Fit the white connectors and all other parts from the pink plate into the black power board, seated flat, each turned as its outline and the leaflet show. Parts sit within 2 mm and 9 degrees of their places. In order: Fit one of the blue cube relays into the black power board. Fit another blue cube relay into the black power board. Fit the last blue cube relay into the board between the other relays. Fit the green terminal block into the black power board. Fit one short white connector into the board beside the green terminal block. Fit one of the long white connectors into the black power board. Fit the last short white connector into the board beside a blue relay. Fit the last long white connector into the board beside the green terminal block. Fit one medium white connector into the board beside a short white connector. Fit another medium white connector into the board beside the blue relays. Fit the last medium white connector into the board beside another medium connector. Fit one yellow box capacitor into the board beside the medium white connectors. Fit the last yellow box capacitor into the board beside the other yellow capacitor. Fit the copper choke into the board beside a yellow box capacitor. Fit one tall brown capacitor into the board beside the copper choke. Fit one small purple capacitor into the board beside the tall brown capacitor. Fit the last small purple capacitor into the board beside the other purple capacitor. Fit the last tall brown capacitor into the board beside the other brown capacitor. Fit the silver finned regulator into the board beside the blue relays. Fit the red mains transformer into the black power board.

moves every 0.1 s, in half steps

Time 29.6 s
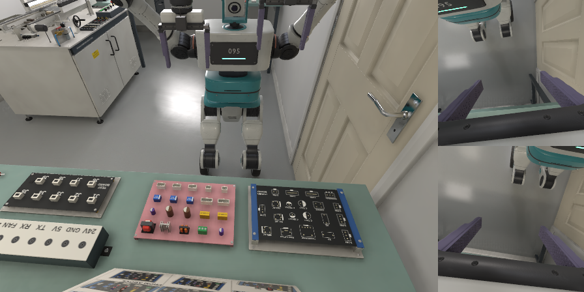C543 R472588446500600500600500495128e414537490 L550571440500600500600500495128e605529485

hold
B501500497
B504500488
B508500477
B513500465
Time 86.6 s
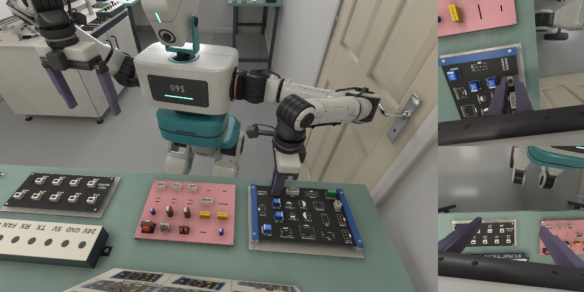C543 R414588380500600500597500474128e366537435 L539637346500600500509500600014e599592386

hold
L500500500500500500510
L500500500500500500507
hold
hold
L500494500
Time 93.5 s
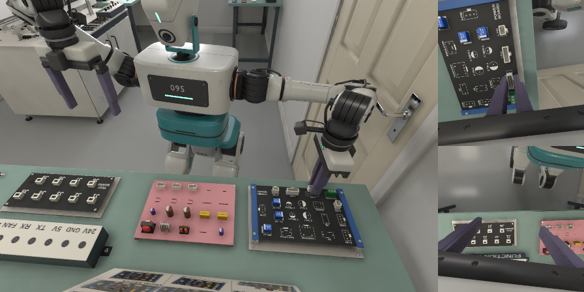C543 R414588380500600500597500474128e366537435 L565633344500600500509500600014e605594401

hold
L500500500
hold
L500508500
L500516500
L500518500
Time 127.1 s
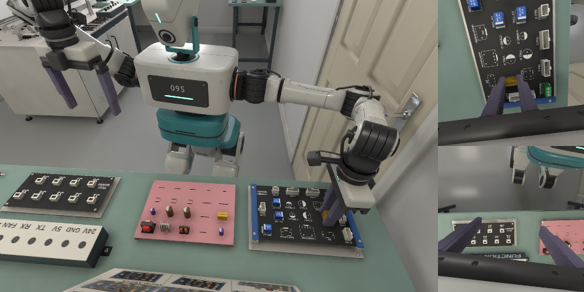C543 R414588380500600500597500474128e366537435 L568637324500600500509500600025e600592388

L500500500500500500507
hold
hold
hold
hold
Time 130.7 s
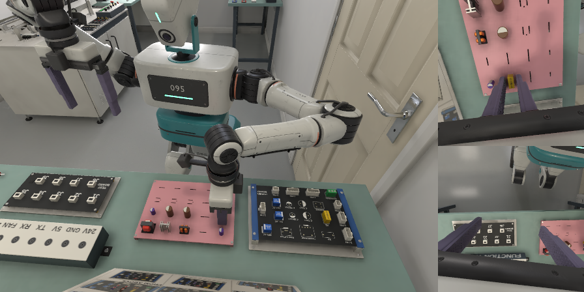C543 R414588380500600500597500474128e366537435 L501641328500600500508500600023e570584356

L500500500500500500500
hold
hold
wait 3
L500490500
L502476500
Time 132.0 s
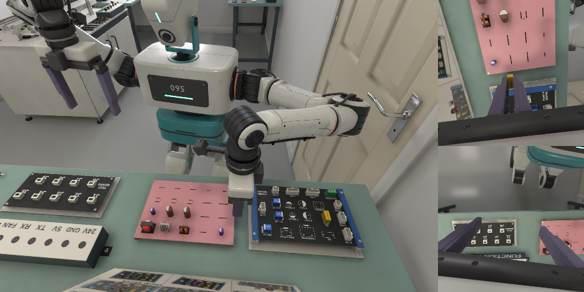C543 R414588380500600500597500474128e366537435 L510630326500600500509500600011e576582361

L599484477e549502541
L599494477
L602500479
L601502477
L601502477
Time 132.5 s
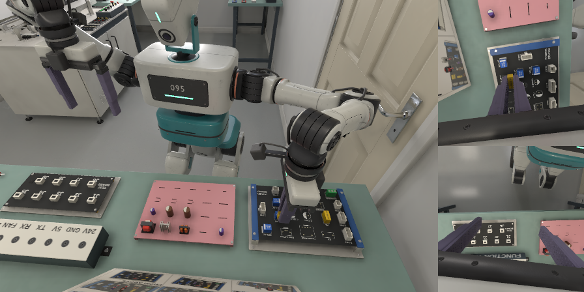C543 R414588380500600500597500474128e366537435 L540627319499600500509500600011e588584372

L602504479
L598510480
L584516483
L566520484
L539520490
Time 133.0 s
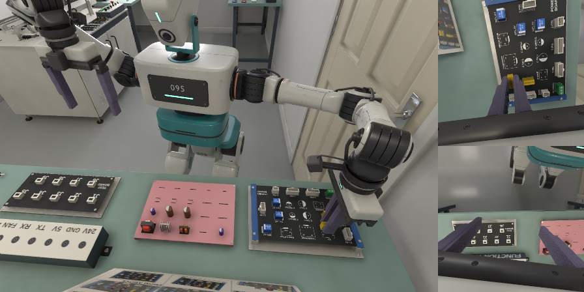C543 R414588380500600500597500474128e366537435 L564630314499600500509500600011e594588378

L516520497
L502512500
L500504500
hold
hold
L498508500
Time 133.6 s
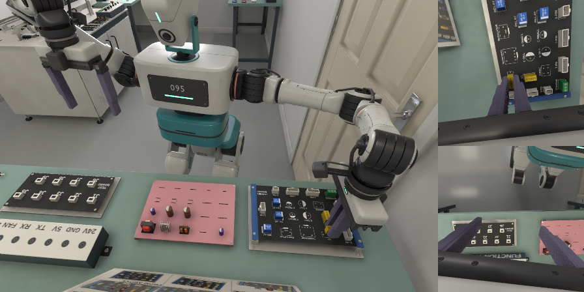C543 R414588380500600500597500474128e366537435 L566633313500600500509500600011e595589379

L498516500
L500520500
L500516500
L500510500
hold
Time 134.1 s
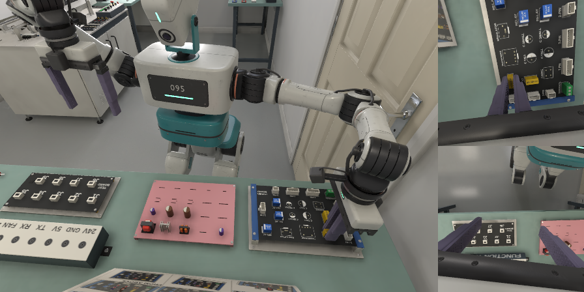C543 R414588380500600500597500474128e366537435 L566637314500600500509500600011e595590380

hold
L500500500500500500510
L500500500500500500507
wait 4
L500498500
L500488500
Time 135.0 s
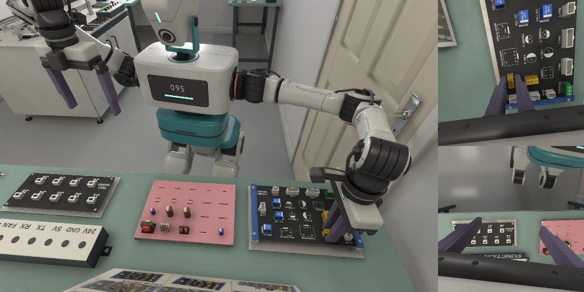C543 R414588380500600500597500474128e366537435 L566636314500600500509500600018e595590380

L496478499
L470478502
L440484504e486486482
L411488504e478482474
L395492505500500500503
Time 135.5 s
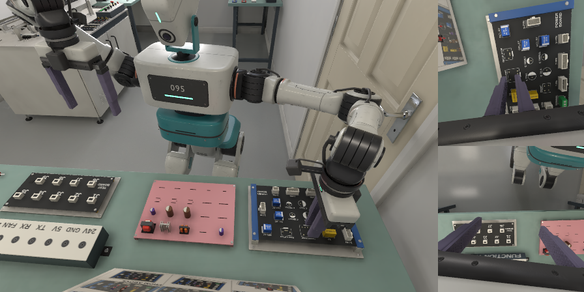C543 R414588380500600500597500474128e366537435 L551632314500600500509500600018e592587375

L389498507
L389500507500500500505
L389500507
L389500507500500502507
L389500507
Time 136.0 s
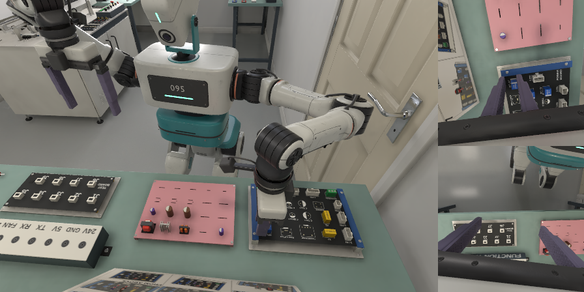C543 R414588380500600500597500474128e366537435 L521632316500600500508500600025e579583363

L389500507e436484456
L389500505e428482458
L389500505e423482461
L389502507
L391502506
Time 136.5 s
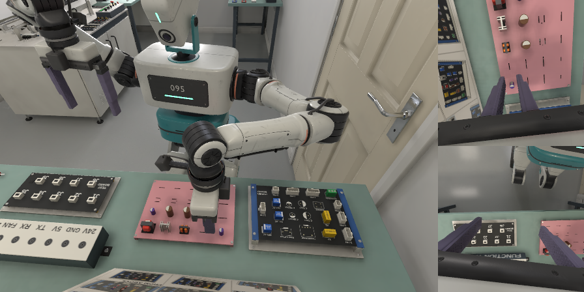C543 R414588380500600500597500474128e366537435 L490632318500600500508500600025e559579352

L405506505
L424508506
L454514503
L478516501
L494512499
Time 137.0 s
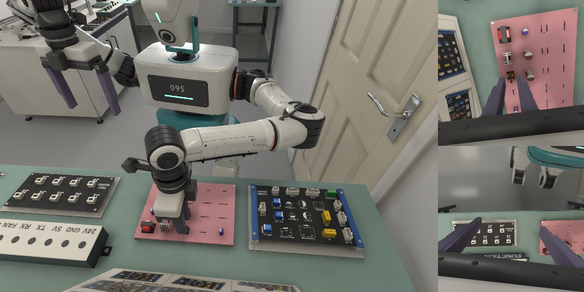C543 R414588380500600500597500474128e366537435 L476635319500600500508500600025e545579348

hold
hold
hold
L500518500
L500534500
L500532498
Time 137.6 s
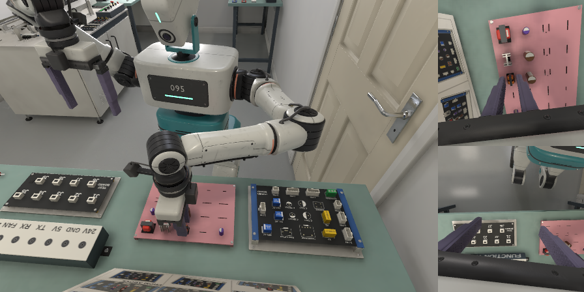C543 R414588380500600500597500474128e366537435 L476639319500600500508500600025e545581347

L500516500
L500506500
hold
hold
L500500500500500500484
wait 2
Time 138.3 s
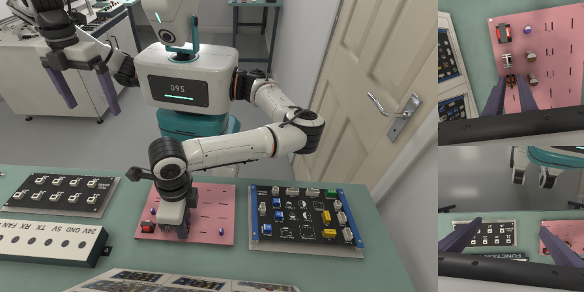C543 R414588380500600500597500474128e366537435 L476641319500600500509500600025e545583347

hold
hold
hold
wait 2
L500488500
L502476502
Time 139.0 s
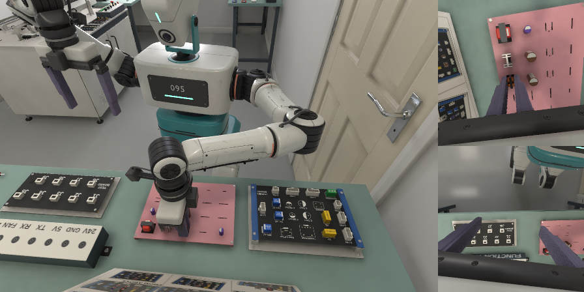C543 R414588380500600500597500474128e366537435 L476640319500600500508500600014e545582347

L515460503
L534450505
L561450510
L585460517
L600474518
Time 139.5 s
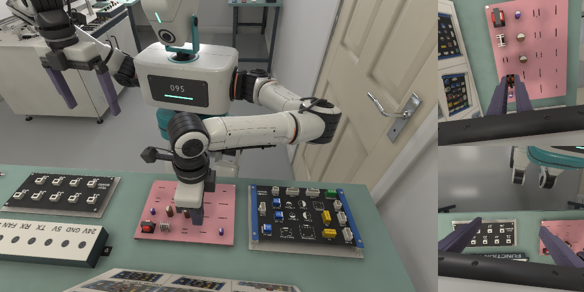C543 R414588380500600500597500474128e366537435 L489628321499600499508501600014e556578351

L604488517
L604496519e585508544
L604498519e580508549
L606500519e576512554
L606500517
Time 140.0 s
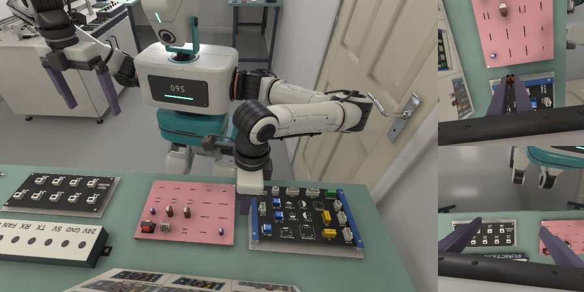C543 R414588380500600500597500474128e366537435 L517627326499600500509500600014e579581364

L604500517
L604500519
L604502517
L604502517
L604506519
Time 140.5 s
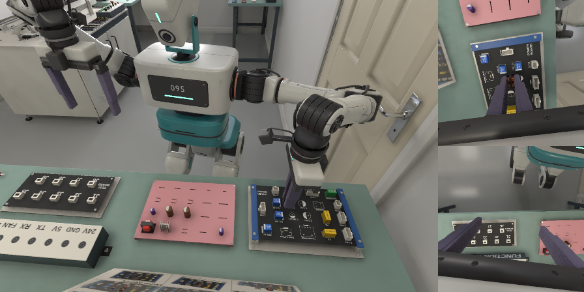C543 R414588380500600500597500474128e366537435 L546627331499600500509500600014e595587380

L602508518
L587514515
L570518512
L540522506
L517522503
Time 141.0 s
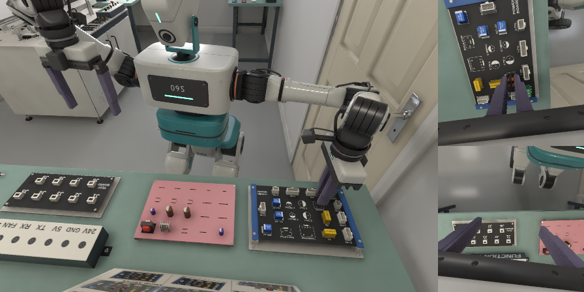C543 R414588380500600500597500474128e366537435 L566631334499600500509500600014e603592394

L504514501
hold
hold
L498506498
L498514498
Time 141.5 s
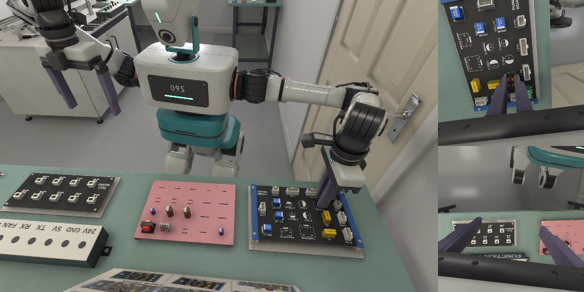C543 R414588380500600500597500474128e366537435 L567634334500600500509500600014e603593395

L500518500
L500516502
L500510500
hold
hold
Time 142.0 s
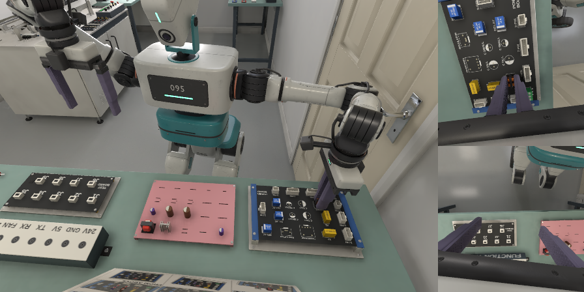C543 R414588380500600500597500474128e366537435 L567635334500600500508500600014e603593395

L500506502
L500504502
hold
L501504504
L500502500
L500504500
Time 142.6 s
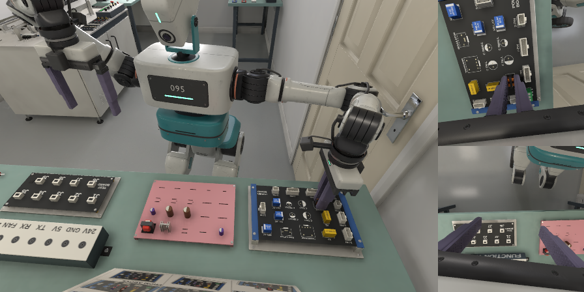C543 R414588380500600500597500474128e366537435 L567636335500600500509500600014e604593396

L500504500
L500502500
hold
hold
L500502500500500500510
L500502500500500500507
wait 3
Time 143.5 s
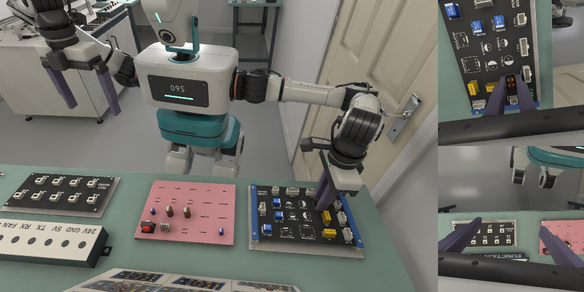C543 R414588380500600500597500474128e366537435 L567637335500600500509500600021e603593396

hold
L500494500
L500484500
L494468499500504500500
L482450500500510500500
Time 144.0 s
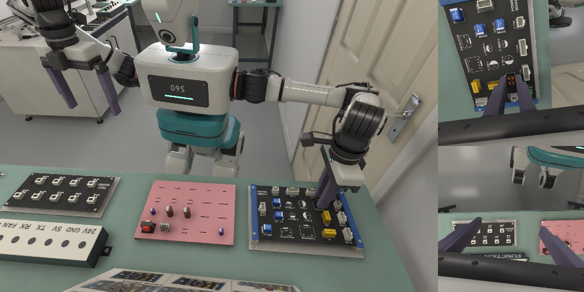C543 R414588380500600500597500474128e366537435 L566632335500600500511500599021e603593394

L453454498500522500500
L413474495500534500500e475478450
L389492494500544500500e467470441
L383498496500550500500
L383500496500554500503
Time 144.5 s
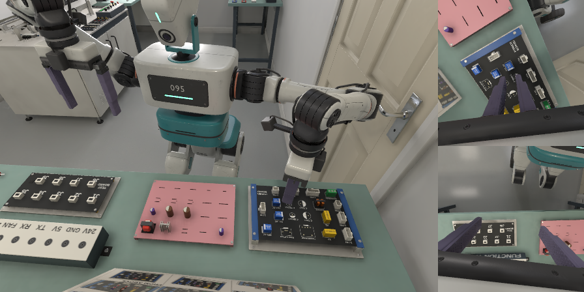C543 R414588380500600500597500474128e366537435 L540626334500600500547500588021e595586381

L381502496500558500500
L381500496500558502506
L381500496500558502500
L382500494500560502500
L382500494500560502500e417480442
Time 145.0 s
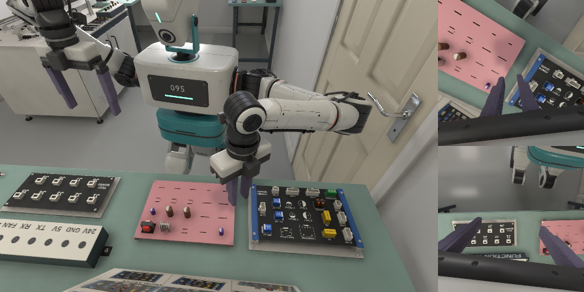C543 R414588380500600500597500474128e366537435 L508627333501600500587499550027e576581361

L383500496500558502500e412480449
L383500496498554502500
L383502496498552502500
L382500494498548500500
L393506496498540500500
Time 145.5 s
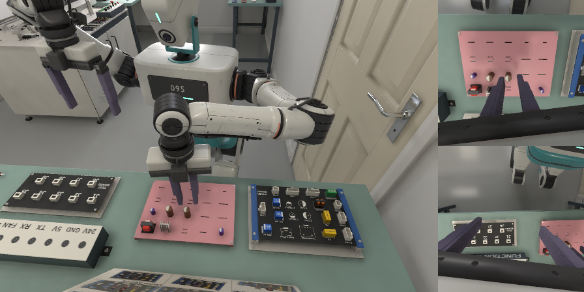C543 R414588380500600500597500474128e366537435 L476627332501600500600499503027e549578349

L411518496498530502500
L442526496498518502500
L473528497
L492520500
L498510500
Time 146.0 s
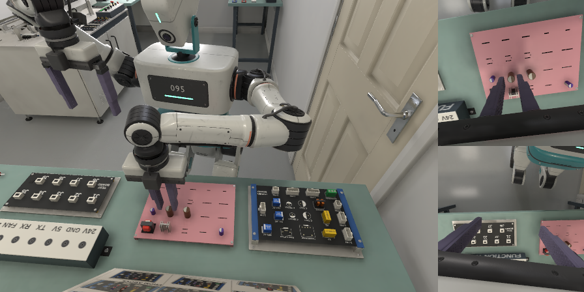C543 R414588380500600500597500474128e366537435 L465632331500600500600500491027e537580346

hold
hold
hold
L502514500
L502528498
L500536498
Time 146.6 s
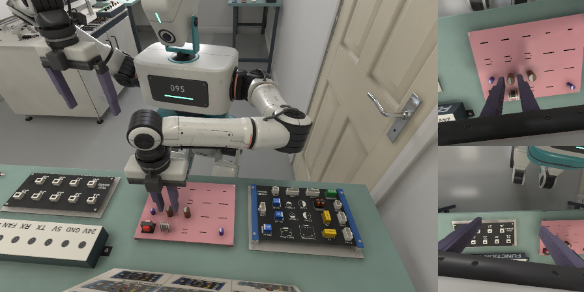C543 R414588380500600500597500474128e366537435 L465636331500600500600500492027e538582346

L500532500
L500522500
L500514500
hold
hold
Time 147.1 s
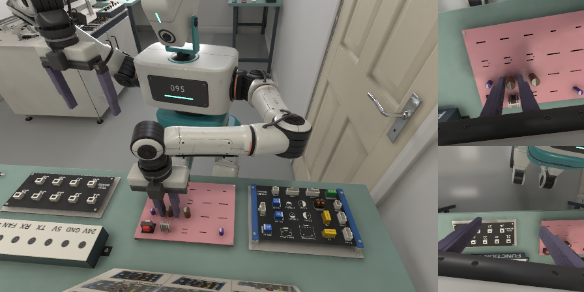C543 R414588380500600500597500474128e366537435 L465641331500600500600500492027e538584346

L500498500500500500483
hold
L500500500
hold
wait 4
L500490500
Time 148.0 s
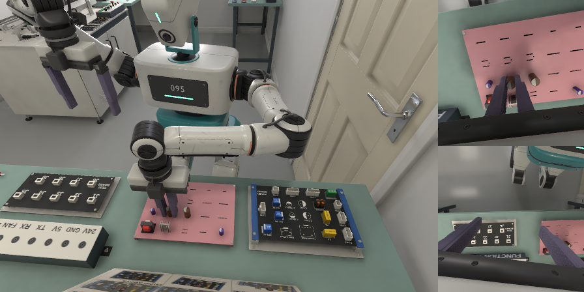C543 R414588380500600500597500474128e366537435 L465641331500600500600500492017e538584346

L500476500500498500500
L504454501500488500500e499472504
L513442501502474500500e506464507
L535446501502454500500
L556460503500438500500
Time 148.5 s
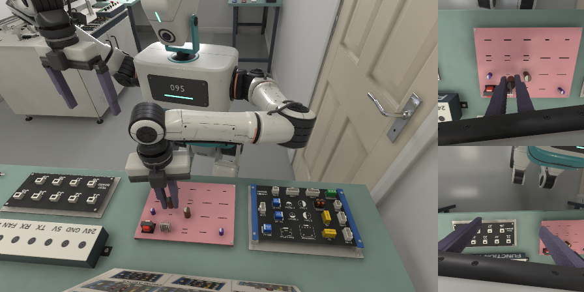C543 R414588380500600500597500474128e366537435 L469629331500600500599500512017e540578347

L568480504500432500500
L573492505500430500500
L570500504502430500500
L568500504502430500500
L566500505502430500500
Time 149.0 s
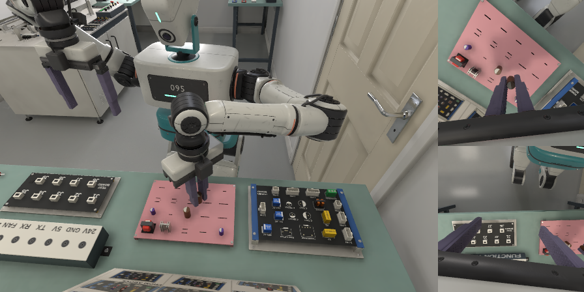C543 R414588380500600500597500474128e366537435 L488627332499600500571501570017e558577352

L564500503502430500500e555494528
L562502504502430498500
L560500504500432498500
L560500504500432500500
L562500504500430500500
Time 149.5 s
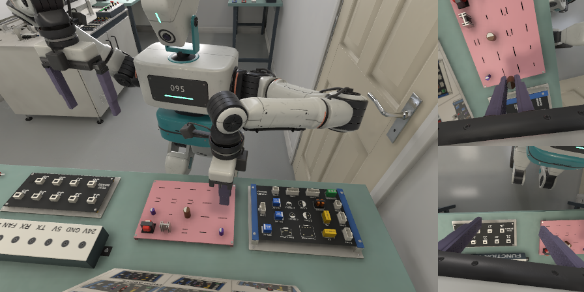C543 R414588380500600500597500474128e366537435 L504627333500600500513500599017e573577360

L562500504502430500500
L560500504502430500500
L562500504500430500500
L562500504500430498500
L564498503500430498500e539504539
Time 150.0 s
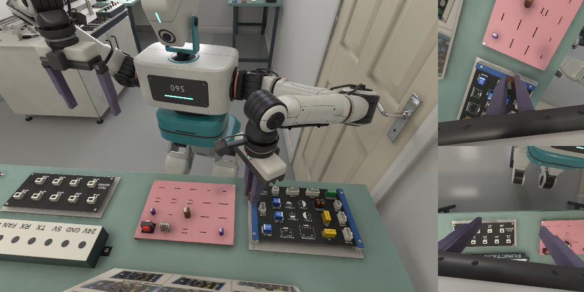C543 R414588380500600500597500474128e366537435 L521627334500600500449500586017e585580369

L566500503500432500500
L568500504500432500500
L573502505502430500500
L578504504502430500500
L582508503500434498500
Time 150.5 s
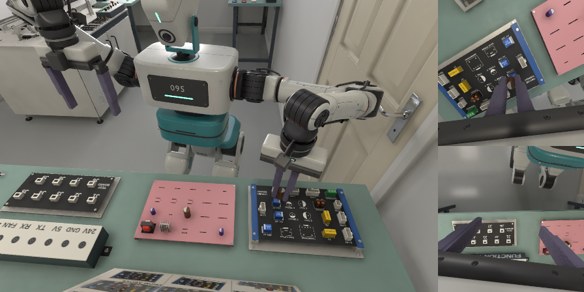C543 R414588380500600500597500474128e366537435 L541627335499600500407499537017e595585381

L578512504500448498500
L568518504500466498500
L546522503500482498500
L521522502
L506514501
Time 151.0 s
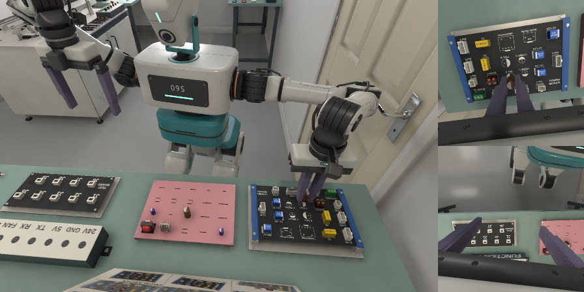C543 R414588380500600500597500474128e366537435 L556632336500600500400500508017e601590390

hold
hold
hold
L498508500
L498516500
L500520500
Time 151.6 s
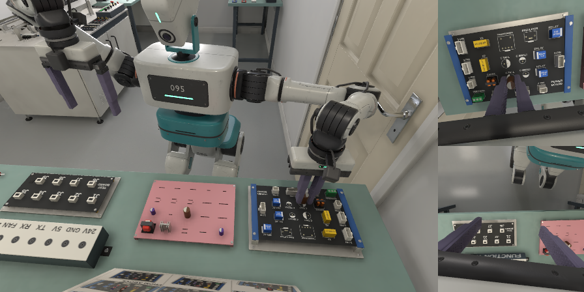C543 R414588380500600500597500474128e366537435 L556634336500600500400500508017e601591391

L500516500
L500510500
hold
L500502500
hold
L500502500500500500510
L500502500500500500507
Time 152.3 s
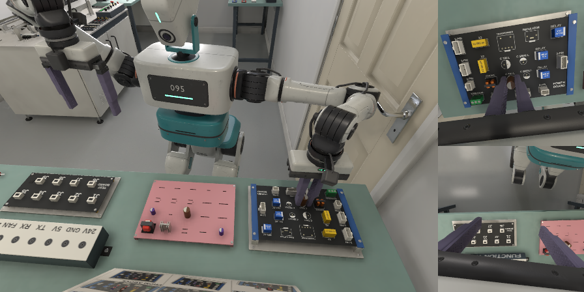C543 R414588380500600500597500474128e366537435 L556637336500600500400500508017e602591391

hold
hold
L500496500
L500478500
L498456500
